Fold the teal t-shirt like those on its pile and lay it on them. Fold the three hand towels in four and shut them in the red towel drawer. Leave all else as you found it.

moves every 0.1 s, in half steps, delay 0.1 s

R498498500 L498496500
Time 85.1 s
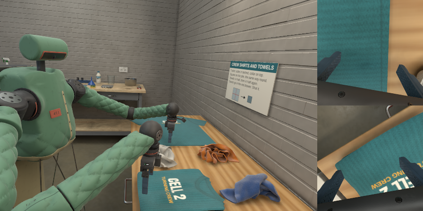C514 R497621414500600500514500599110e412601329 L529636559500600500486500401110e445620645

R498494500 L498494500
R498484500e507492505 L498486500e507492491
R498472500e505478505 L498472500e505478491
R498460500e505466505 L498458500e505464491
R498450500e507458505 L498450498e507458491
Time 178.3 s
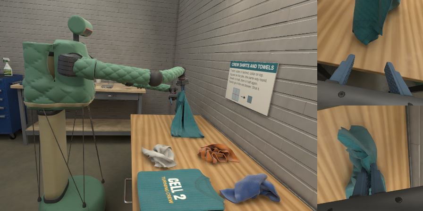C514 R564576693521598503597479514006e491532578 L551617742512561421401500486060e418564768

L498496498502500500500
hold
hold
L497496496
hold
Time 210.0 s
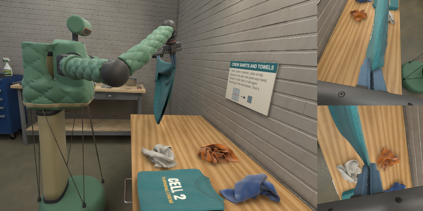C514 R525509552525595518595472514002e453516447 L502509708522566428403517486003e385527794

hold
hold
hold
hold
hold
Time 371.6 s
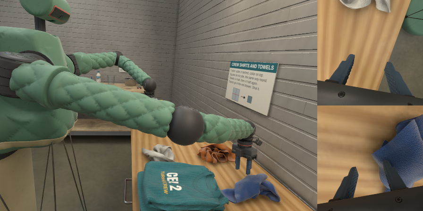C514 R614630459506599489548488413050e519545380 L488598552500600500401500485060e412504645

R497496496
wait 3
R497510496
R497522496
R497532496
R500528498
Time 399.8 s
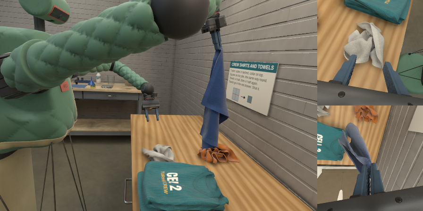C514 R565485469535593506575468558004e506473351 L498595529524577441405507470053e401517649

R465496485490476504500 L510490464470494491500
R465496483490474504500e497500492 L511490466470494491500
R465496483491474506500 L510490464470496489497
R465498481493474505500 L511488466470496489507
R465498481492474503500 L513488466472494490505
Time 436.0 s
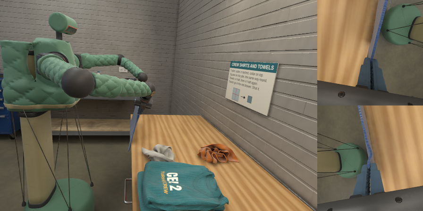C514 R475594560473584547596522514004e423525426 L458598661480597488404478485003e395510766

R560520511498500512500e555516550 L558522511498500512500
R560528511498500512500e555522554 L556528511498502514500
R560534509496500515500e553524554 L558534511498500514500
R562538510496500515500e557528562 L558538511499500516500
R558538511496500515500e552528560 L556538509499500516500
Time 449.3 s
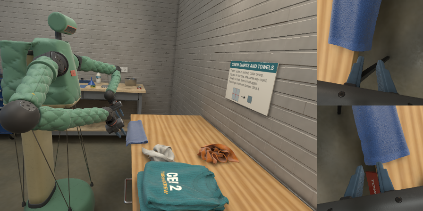C514 R448630546540580544585450513025e380557408 L426633653551586499414550487026e385541770

hold
hold
L498498500
hold
hold
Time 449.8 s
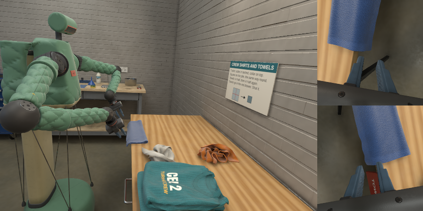C514 R448630546540580544586450513025e380556408 L426633653550586499414550487026e385541770

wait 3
R496498501500500502500
R494498501503500504500
R490500504505502505500
R486502504506502509500
R483502505508502513500
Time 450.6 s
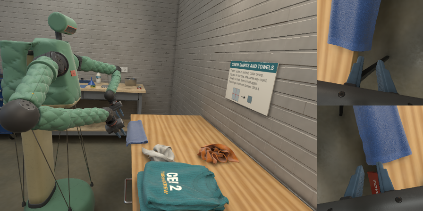C514 R447630546538580545587452512025e380556408 L426633653550586499414550487026e385541770

R480502503510504515500
R476504504511504517500
R473502506513506520500e503488495
R473500506516508524500e506484497
R472498504518510525500
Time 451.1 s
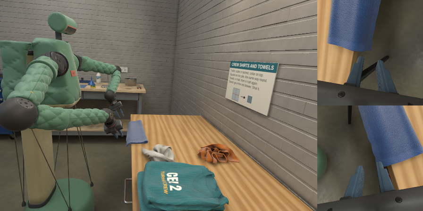C514 R442632547529581552593464504025e379553407 L426633653550586499414550487026e385541770

R474496504518510525500
R475494506521512527500
R477490506521516531500
R478486503523520533500e499478494
R484482503525522532500e497478494
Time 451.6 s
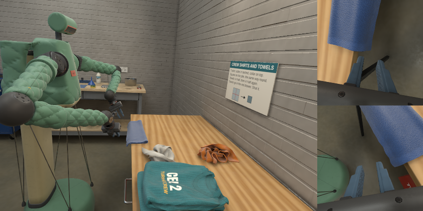C514 R436631548515576563599489489025e377549405 L426633653550586499414550487026e385541770

R490480500525524532500e495478495
R495480497525528532500e493478493
R505478493525532532500e493480495
R513476490525536532500e489482494
R518476485525538532500e491476493
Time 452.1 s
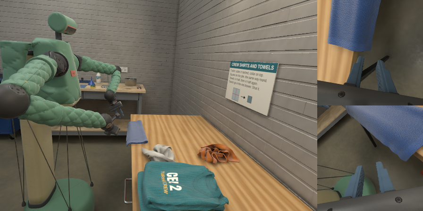C514 R435627547511564576592523467025e375541403 L426633653550586499414550487026e385541770

R525480480523542533500
R532482473522544533500
R537486466522548533500
R542490457521550531500
R544494446519552529500
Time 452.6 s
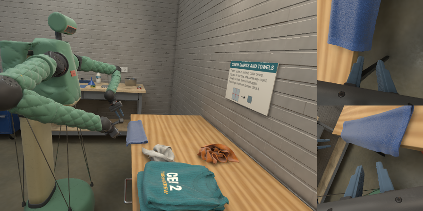C514 R442622541525552582563556445025e370534401 L426633653550586499414550487026e385541770

R543500440517552530500
R544506432515552528500
R541512425513554528500
R534516420511554529500
R528520412507554529500
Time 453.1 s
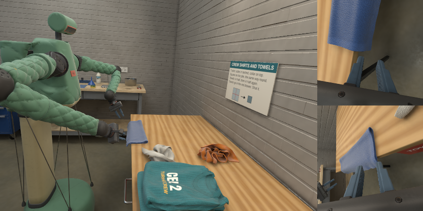C514 R454624525548550572515576437025e366527400 L426633653550586499414550487026e385541770

R524524409504552528500
R515526406504552526500e481484497 Le504498497
R508526410504550526500e479488497
R504532398504556528500e477486496
R495538391503558530500e479484495
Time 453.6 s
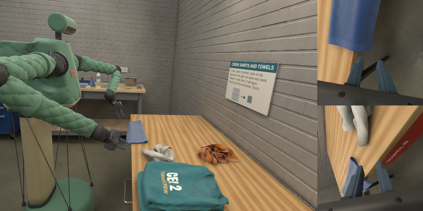C514 R461629504562559552472578443025e362521399 L426633653550586499414550487026e385541770

R487532407500548526500e486488498
R484526426500538522500e489492498
R481524430500536522500e490492500
R478522439499534520500e494492499
R475520443499530518500e492496499
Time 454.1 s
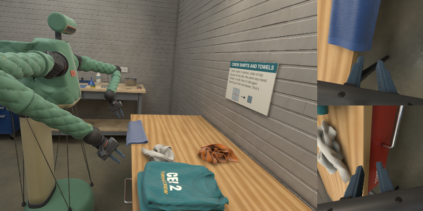C514 R458638481563574526435567465025e356516398 L426633653550586499414550487026e385541770

R476514451499526516500
R477514457498524514500
R478512465500520512500
R481508473500516510500
R485504480499512508500
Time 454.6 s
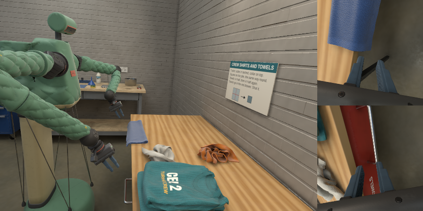C514 R453643468555582512420557482025e353513398 L426633653550586499414550487026e385541770

R488502488499508506500
R493500493
R495498497
hold
hold
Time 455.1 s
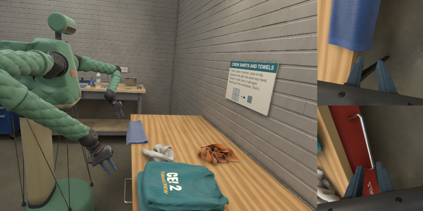C514 R451644464552585508416553487025e352512398 L426633653550586499414550487026e385541770

hold
R504510497501500496505 L505486503493488505503
R509522492501500492503 L513474504485476510507
R513528490500500490500 L519468505482468515500
R511528492502500489500 L519470503484468515504
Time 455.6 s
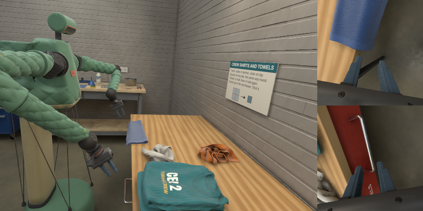C514 R452647463555583508418556487028e353514398 L428630653546589499414545475033e384540771

R513528494502500489500 L519472503484470515500
R513526492500502490504 L519478505484470515504
R513524494500502490500 L519484505482470515500e500486502
R512524498500500490506 L521490505484468515500e506488501
R514522500500500490500 L521494505488466514500
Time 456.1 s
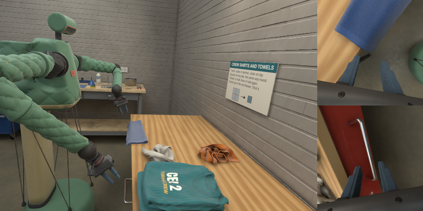C514 R456655461562578509423563489034e357519398 L433624654534594497420527446040e383536772

R514520500503500491500 L521498505490466512504
R514522502 L521500505492464511500
R514520502500500498500 L521498507492464511500
R515522504 L521500507492464511500
R515522504 L523502506492462511503e520504487
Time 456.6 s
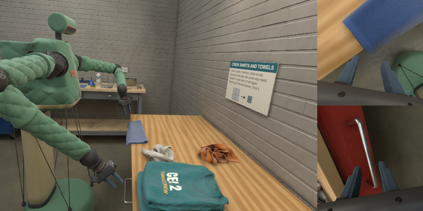C514 R460662461566574510426567489034e362525399 L440624655524597498440513421044e385537770

R515520504 L525504502494462511500
R517518503 L525502502494464511500
R517518503 L523506502492464511500
R517518503 L523506504492464511504
R519518505 L525510504492464511500
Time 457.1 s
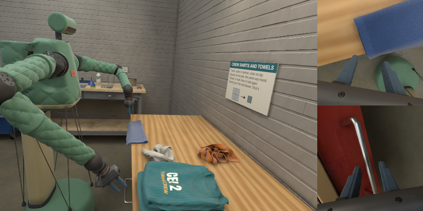C514 R465668461566575510426567489034e367531400 L446626655514599498469502405051e389538768

R519516505 L527512502492464511500e520508487
R521516505 L527514502492464511500
R521514505 L529516501492464511504
R512508502 L527520502492464511500
L527520502494466511500
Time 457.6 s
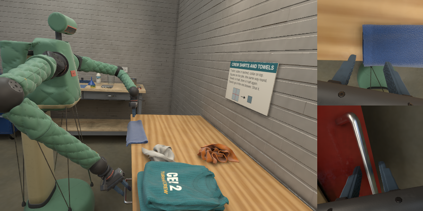C514 R471673462566575510426567489034e372536402 L454630655504600494501494400055e392541766

L514512502495478507500
L504504501
hold
hold
R498498502500500500466
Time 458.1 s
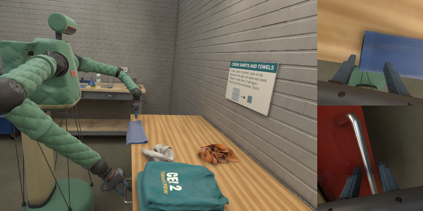C514 R471673462566574510426567489034e372536402 L457633656501600491515491401055e393544764

hold
hold
R498496500
hold
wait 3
R490496500
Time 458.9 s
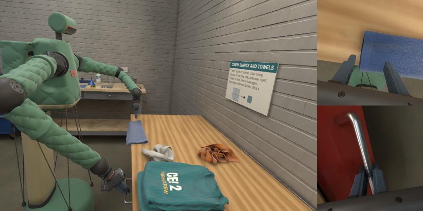C514 R471673463566575510426567489012e372537402 L457633656501600491514491401055e393544764

R484496499
R477496498
R475496498
R469496497
R463496496
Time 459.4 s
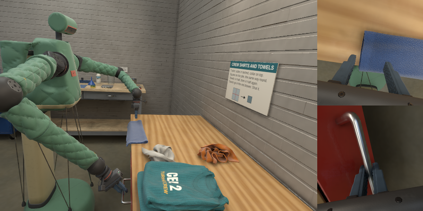C514 R467673462566574510427567489012e371535401 L457633656501600491514491401055e393544765

R457496495
R450496494
R442496493
R440496491
R436496492
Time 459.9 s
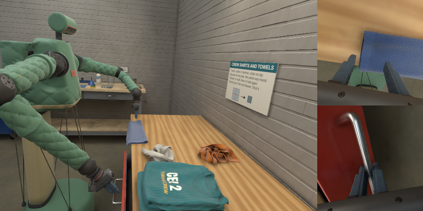C514 R456673460566574510427567489012e367532400 L457633656501600491514491401055e393544765

R434496490
R432496491
R434496490
R436496492
R438496492
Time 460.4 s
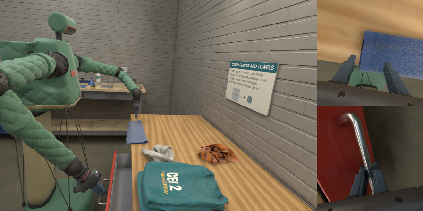C514 R440673458566574510427567489012e362526399 L457633656501600491514491401055e393544765

R442496493
R448496492
R454496493
R461496494
R467496497
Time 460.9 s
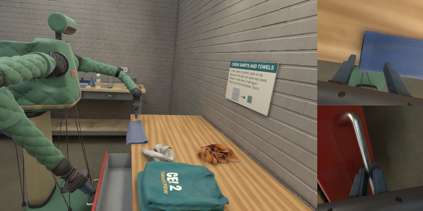C514 R427673456566574510427567489012e358522398 L457633656501600491514491401055e393544765

R473496496
R477498498
R482498499
R488498500
hold
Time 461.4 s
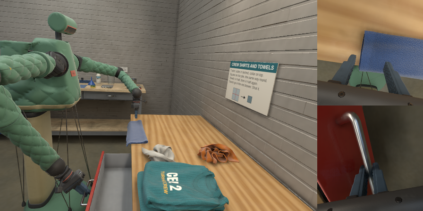C514 R422673455566574510427567489012e357521398 L457633656501600491514491401055e393544764

R496496501
hold
R496496501
R488496500
R477496498
R473496496e490500500 Le507502495
R475496498
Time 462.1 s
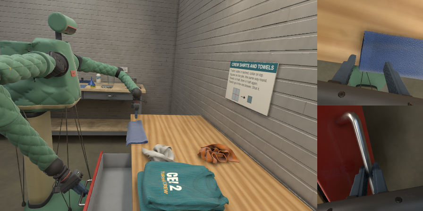C514 R419673455566574510427567489012e357520398 L457633656501600491514491401055e393544764

R484496499 L496498501
hold
hold
hold
R488496500
R477496498
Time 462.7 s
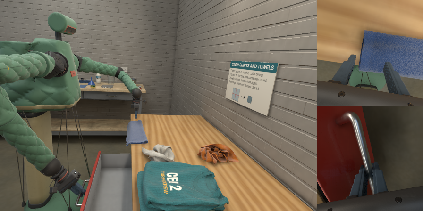C514 R417673454566574510426567489012e355520398 L457633655501600491514491401055e393544764

R471496497
R471496497
hold
hold
R498496500
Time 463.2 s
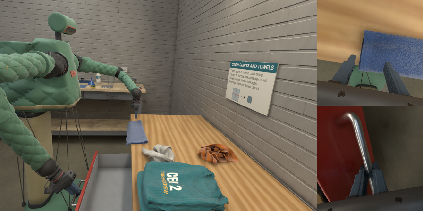C514 R412673454566574510426567489012e354519398 L457633655501600491514491401055e393544764

hold
R496496501
R488496500
R479496497
R471496497
R473496496
R479496497
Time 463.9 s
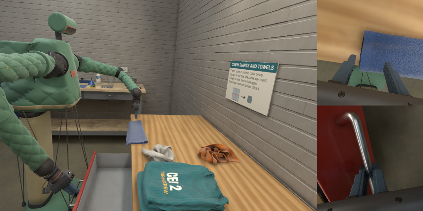C514 R409673453566574510426567489012e354518397 L457633655501600491514491401055e393544764

hold
hold
hold
R486496498
R475496498
R469496497
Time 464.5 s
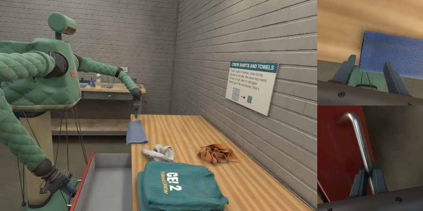C514 R407673453566574510426567489012e354518397 L457633655501600491514491401055e393544764

R473496496
R482496499
hold
hold
hold
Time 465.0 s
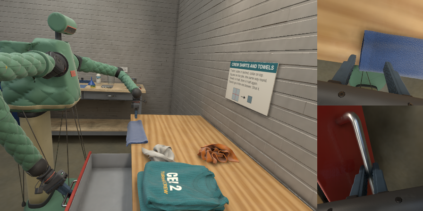C514 R402673452566574510426567489012e353517397 L457633655501600491514491401055e393544764

R486496498
R477496498
R471496497
R471496497
R479496497
hold
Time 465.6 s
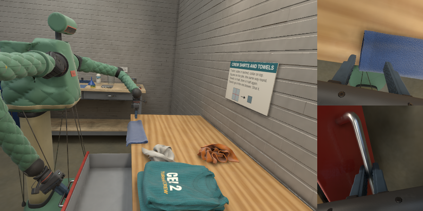C514 R398673452566574510426567489012e353516397 L457633655501600491514491401055e393544764

R496496501
hold
R494496501
R486496498
R477496498
R471496497
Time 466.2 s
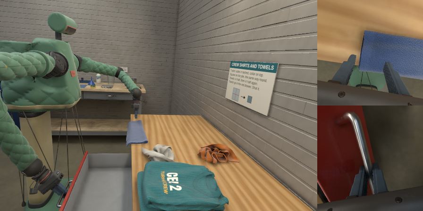C514 R396673451566574510426567489012e353516397 L457633655501600491514491401055e393544764

R473496496
R482496499
R490496500
hold
hold
R494496501500500500522
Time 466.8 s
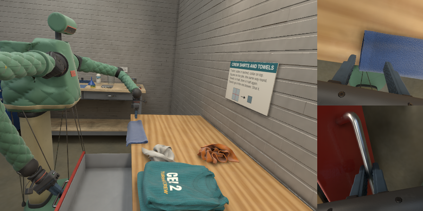C514 R392673451566574510426567489012e353516397 L457633655501600491514491401055e393544764

hold
hold
hold
hold
hold
hold
